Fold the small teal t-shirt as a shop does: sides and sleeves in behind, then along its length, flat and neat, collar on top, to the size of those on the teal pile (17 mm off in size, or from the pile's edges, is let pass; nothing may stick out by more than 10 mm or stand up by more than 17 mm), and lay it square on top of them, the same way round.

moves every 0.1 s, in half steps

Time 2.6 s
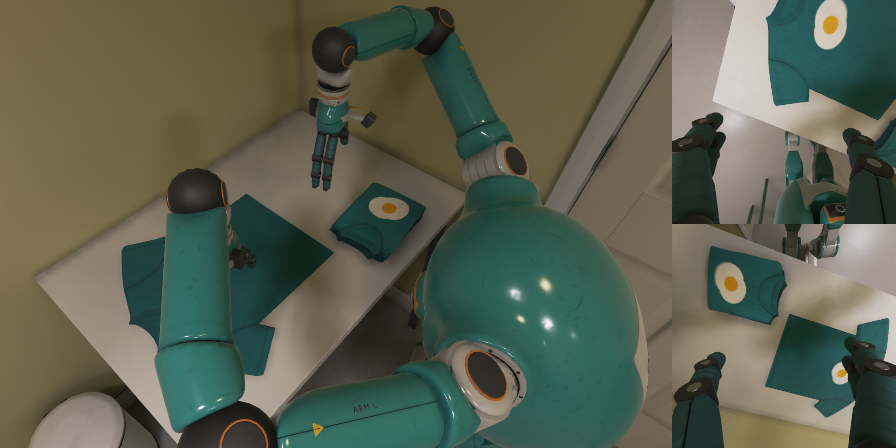C549 R500643421499600500467500405126t500425646i512574647m488574647e552600474 L457655347501600500533500594126t500575645i512426647m488426647e477609275

Rt500501500i500499500m500499500 Lt500499500i500501500m500501500
R498506500500496500500t500503501i500498501m500498501 L496504500500496500500t500497501i500502501m500502501
R496514502500492500500t500506503i500495502m500495502 L492510502500492500500t500493503i500505502m500505502
R494522502500488500500t500502501i500498501m500498501 L488518504500488500500t500497501i500502501m500502501
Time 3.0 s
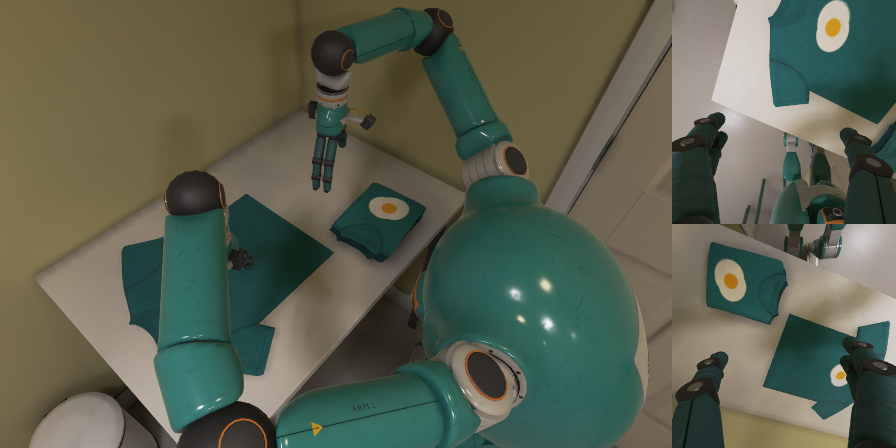C549 R499645421500600500471500404125t500429647i512571648m488571648e551601474 L456657347501600500529500596125t500571647i512429648m488429648e477609275

R492524502500484500500t500508503i500494502m500494502 L484520504500484500500t500492503i500507502m500507502
R492526502500482500500t500501498i500498499m500498499 L482522504500482500500t500499498i500502499m500502499
R490530502500482500500 L482524504500482500500
R490532504500482500500t500498497i500500498m500500498 L480526504500480500500t500501497i500500498m500500498
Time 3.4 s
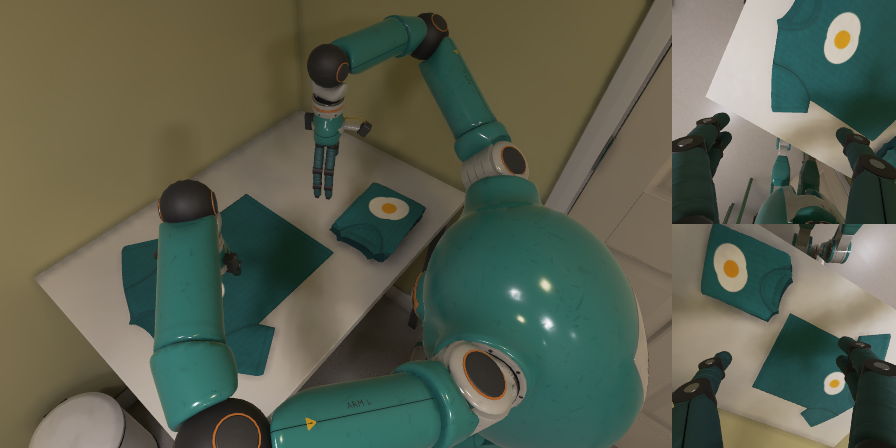C549 R497651422500600500485500401119t500431646i512568648m488568648e550603475 L452662348501600500516500599119t500568646i512432647m488432647e475611277

R490534504500480500500t500502499i500498499m500498499 L478526506500480500500t500498499i500502499m500502499
R488536504500478500500t500504499i500497499m500497499 L478528506500478500500t500496499i500503499m500503499
R488538502500476500500t500505500i500496500m500496500 L478530506500476502500t500496500i500504500m500504500
R488540502500476500500t500504500i500496500m500496500e492512502 L476530506500476502500t500496500i500504500m500504500
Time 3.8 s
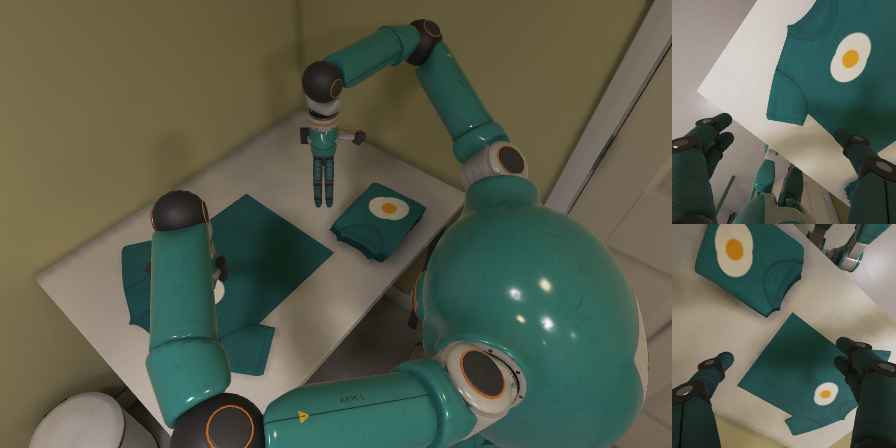C549 R495659423500600500502500400112t500435645i512564647m488564647e547607476 L448668349501600500498500600111t500564645i512436647m488436647e473613279

R488540504500476500500t500504500i500496500m500496500 L476530506500476500500t500497500i500505500m500505500
R488540504500474500500t500508500i500496500m500496500 L474532506502476500500t500492500i500505500m500505500
R488542504500474500500t500503500i500495500m500495500 L474532506502474500500t500497500i500505500m500505500e494506510
R486544504500474500500t500508500i500496500m500496500 L474534506500474500500t500492500i500505500m500505500
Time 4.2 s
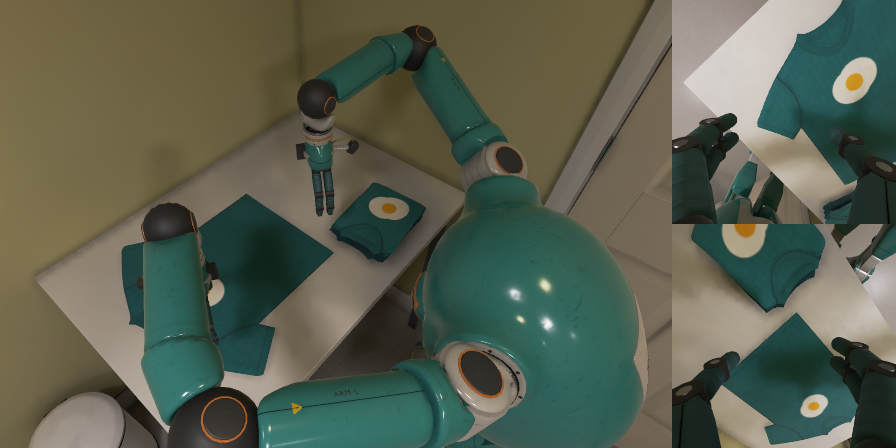C549 R492667423500600500519500402101t500442646i512560647m488560647e545611477 L443674350501600500481500598101t500559645i512441647m488441647e472615281

R486542504500474500500t500506500i500495500m500495500 L474532506500474500500t500494500i500506500m500506500
R486542504498474500500t500508500i500490500m500490500 L474534506500474500500t500492500
R488542504500474500500t500498500i500498500m500498500 L474534506500474502500t500494500i500506500m500506500
R488542504500476502500t500506501i500492501m500492501 L476534506500474502500t500494500i500505500m500505500
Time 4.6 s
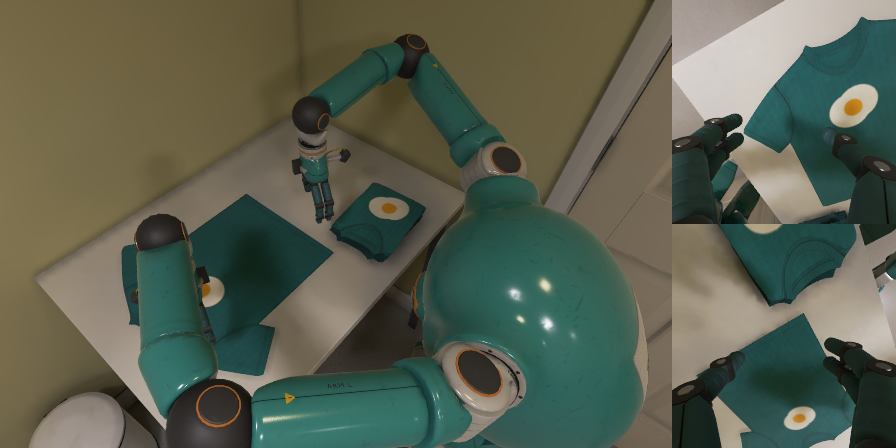C549 R489678424500600500540500409089t500447646i512552647m488552647e542616478 L436683352500600500460500592085t500550645i512448647m488448647e470618284

R488540502500476502500t500502500i500495500m500495500e490514500 L476530506500474500500t500494500i500506500m500506500
R488540502500476500500t500509500i500490500m500490500e488512498 L476530506500476500500t500494500i500505500m500505500
R486540504500476500500t500508499i500496499m500496499 L474532506500476500500t500495500i500506500m500506500
R488538504500476500500t500508500i500496500m500496500 L476530506500476500500t500494500i500505500m500505500
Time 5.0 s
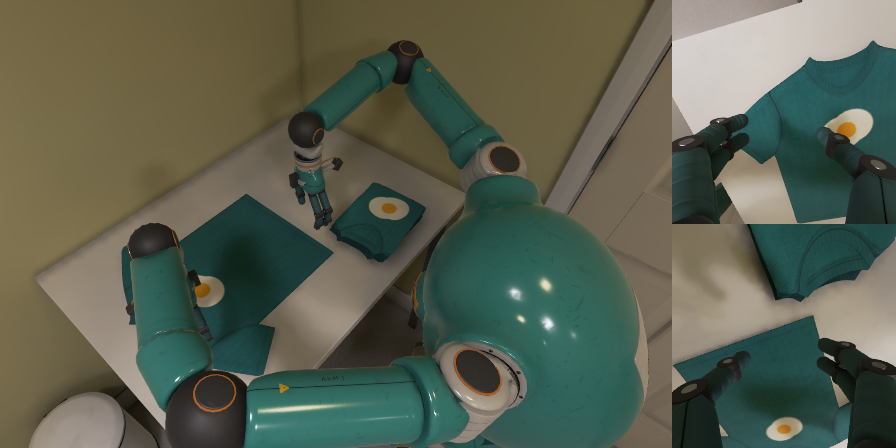C549 R486687425500600500557500418072t500455646i512545647m488545647e540619478 L431690353501600500443501582073t500544646i512454647m488454647e468621288

R490536504500478500500t500506500i500495500m500495500 L478528506500478502500t500495500i500505500m500505500
R490534502500480500500t500506500 L480526506500480502500t500495500i500505500m500505500
R490532502500480500500t500504500i500495500m500495500 L480526504500480500500t500496500i500505500m500505500
R490530504500482500500t500505500i500495500m500495500 L482524504500482500500t500496500i500505500m500505500
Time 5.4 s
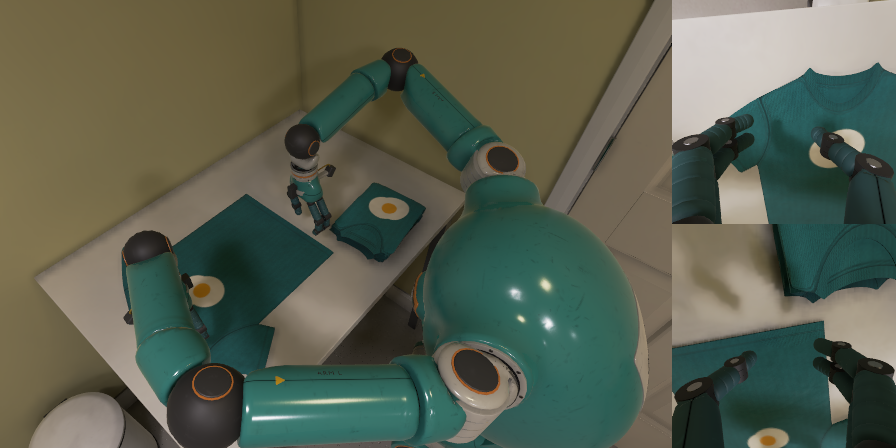C549 R484694426500600500569500428061t500461646i512540647m488540647e537624478 L426696354500600500431501572062t500538646i512460647m488460647e466625291

R490528504500482500500t500504500i500495500m500495500 L484522504500484500500t500496500i500505500m500505500
R492524502500484500500t500504500i500495500m500495500 L484518504500484500500t500496500i500505500m500505500
R494522500500486500500t500504499 L486518504500486500500i500505500m500505500
R496516502500492502500t500509498i500494499m500494499 L492512502500490500500t500496500i500503500m500503500
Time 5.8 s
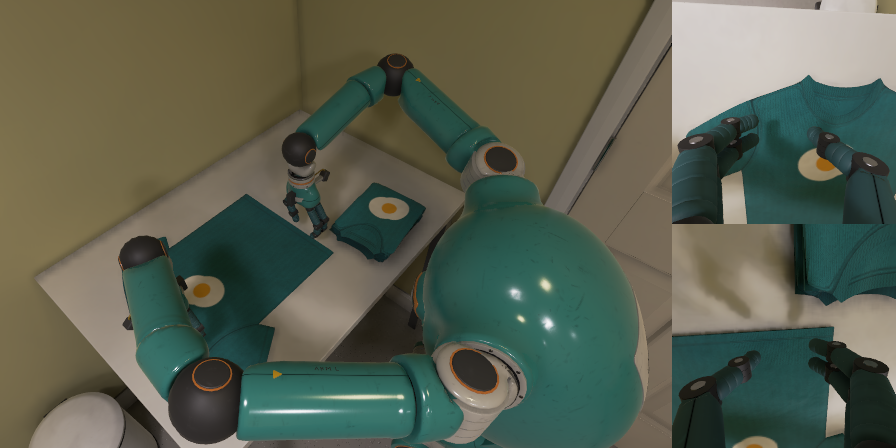C549 R482700426501600500577500436052t500466645i512535647m488535647e536627478 L423700355501600500423501564052t500534646i512465647m488465647e465627294

Rt500501500i500499500m500499500 Lt500491498i500506499m500506499
R500498500500500500500t500498501i500499500m500499500 L500500500t500501500i500502500m500502500
Rt500496501 Lt500503500
hold
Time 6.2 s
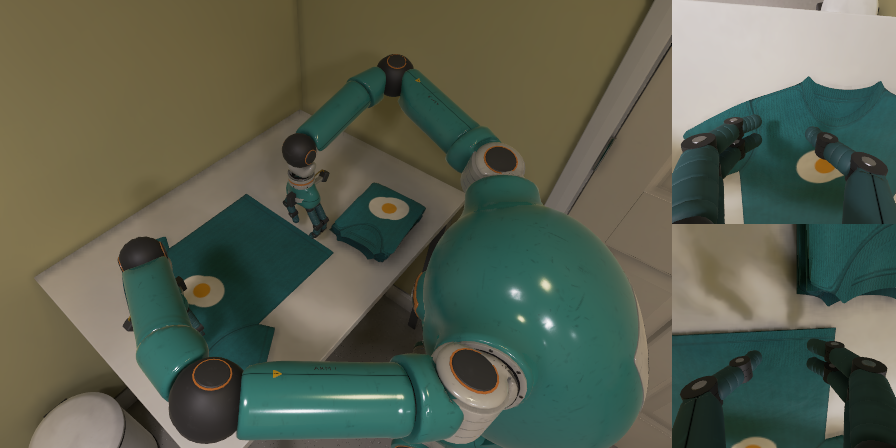C549 R482700426500600500577500436050t500467646i512533647m488533647e536627478 L423700355500600500423501564048t500533645i512468646m488468646e465628295

Li500499500m500499500
R500502500 L500500500
R500506500 L500506500
R500512500 L498512498
R500516500e498498498 L498518498
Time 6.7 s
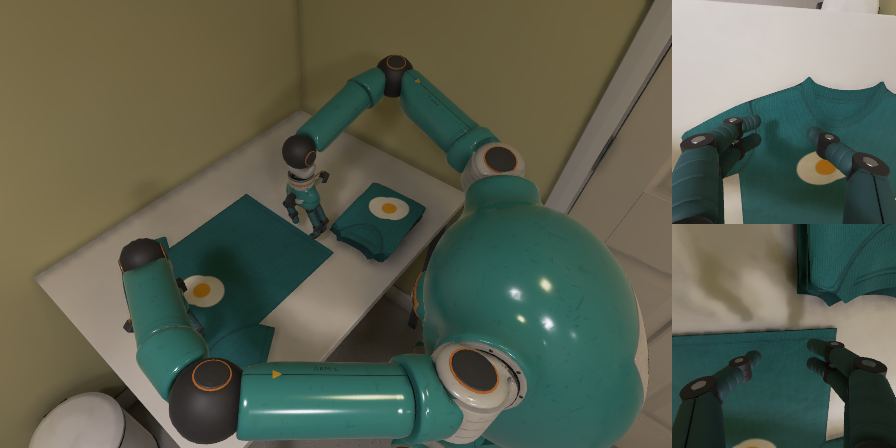C549 R482701426500600500577500436050t500466646i512533647m488533647e535628478 L423701355500600500423501564050t500534645i512467646m488467646e465628295

R500520498e498504500 L498520498
R502520498e496510500 L498522496
R502522498e496510500 L498524496
R500522498e496510500 L498524498
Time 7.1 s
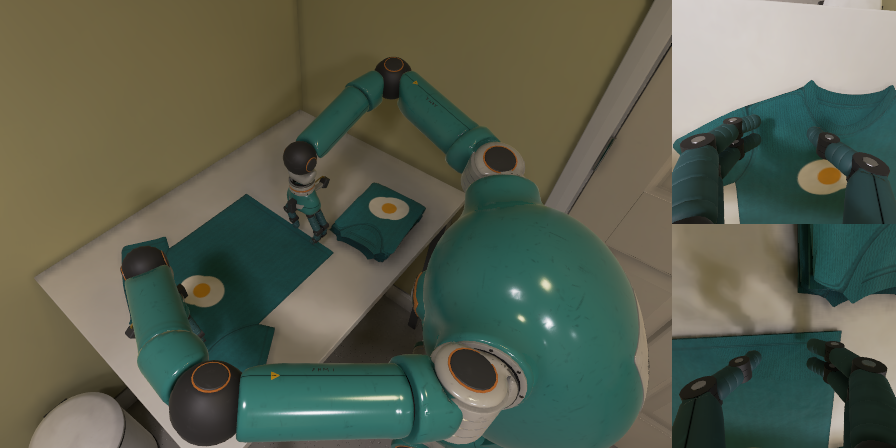C549 R482705426500600500577500436050t500466646i512533647m488533647e534629477 L422706354500600500423500564050t500534645i512467646m488467646e464630295

R502524498e496512500 L498528496
R500520500e498504500 L496520496
R502520500e498506500 L498520496
R500516500 L498516498
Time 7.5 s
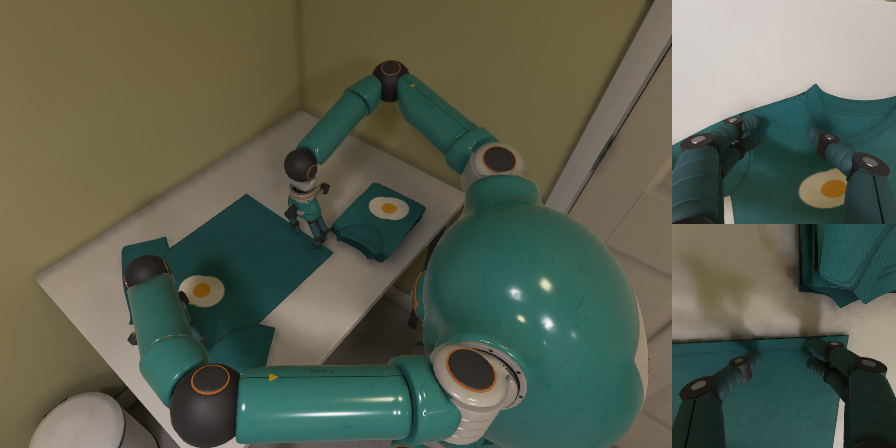C549 R482710426500600500577500436050t500466646i512533647m488533647e534631477 L422711354500600500423500564050t500534645i512467646m488467646e464633295

R500514500 L500516498
L498506500
hold
R500502500
hold
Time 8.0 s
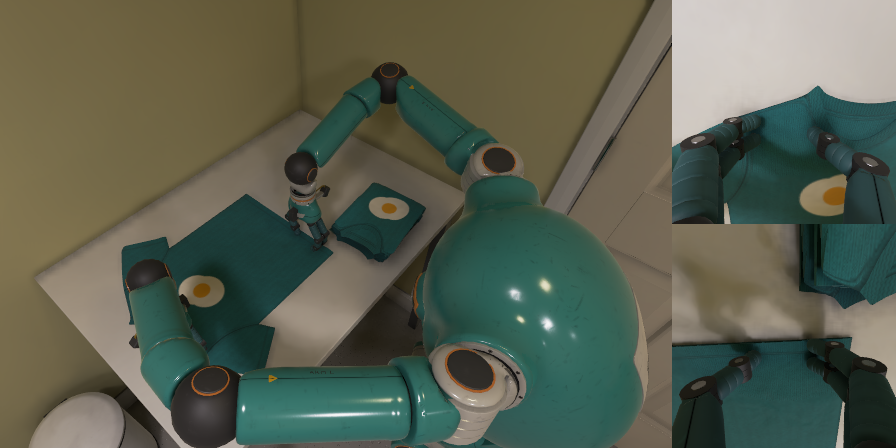C549 R482712426500600500577500436050t500466646i512533647m488533647e533632477 L422713353500600500423501564050t500534645i512467646m488467646e464634295

hold
R500504500 L500502500
R500506498 L500504500
R498508498 L500506500
R498510498 L500506500
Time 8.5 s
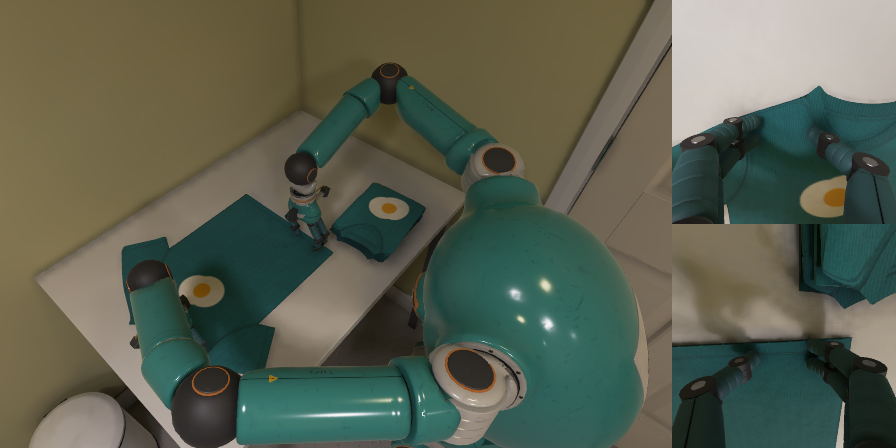C549 R483712426500600500577500436050t500466646i512533646m488533646e533632477 L422714353500600500423500564050t500534645i512467646m488467646e464634295

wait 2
R500506500
R500504500
Rt500505499i500497500m500497500 Lt500495500i500504500m500504500
Rt500509498i500494499m500494499 Lt500489498i500508499m500508499
Rt500512498i500492499m500492499 Lt500485497i500511498m500511498
